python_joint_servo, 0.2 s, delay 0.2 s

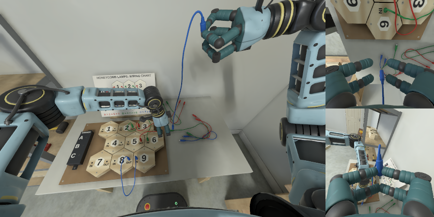R joints 59 46 -10 114 109 -78 62, 436 -123 580, 29 91 -29, 93 -20 30, 5, tips 19 -10 107, 19 11 108, -19 5 106, -19 -5 106. L joints 93 18 -103 97 -86 65 79, 425 -45 189, 0 -23 -97, 100 0 0, 24, tips 19 20 109, 19 -20 109, -19 -19 109, -19 20 109. Torso joints 772. Base. Head -5 48. Camera 133 -8 671, 67 -6 -74, -9 -100 0
right.servo_j([1.034, 0.802, -0.176, 1.997, 1.904, -1.361, 1.075])
right.gripper.move(0.005)
right.move_thumb(0.019, -0.010, 0.107)
right.move_index(0.019, 0.011, 0.108)
right.move_middle(-0.019, 0.005, 0.106)
right.move_ring(-0.019, -0.005, 0.106)
left.servo_j([1.621, 0.307, -1.793, 1.701, -1.507, 1.135, 1.377])
left.gripper.move(0.024)
left.move_thumb(0.019, 0.020, 0.109)
left.move_index(0.019, -0.020, 0.109)
left.move_middle(-0.019, -0.019, 0.109)
left.move_ring(-0.019, 0.020, 0.109)
torso.move(0.772)
base.move(0.000, 0.000, 0.000)
head.move(-0.087, 0.837)

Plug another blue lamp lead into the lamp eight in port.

right.servo_j([1.037, 0.801, -0.178, 1.997, 1.903, -1.360, 1.078])
right.gripper.move(0.000)
right.move_thumb(0.019, -0.004, 0.103)
right.move_index(0.019, 0.000, 0.100)
right.move_middle(-0.019, -0.004, 0.099)
right.move_ring(-0.019, 0.004, 0.099)
left.servo_j([1.605, 0.299, -1.783, 1.671, -1.487, 1.132, 1.351])
left.move_thumb(0.019, 0.021, 0.109)
left.move_middle(-0.019, -0.020, 0.109)
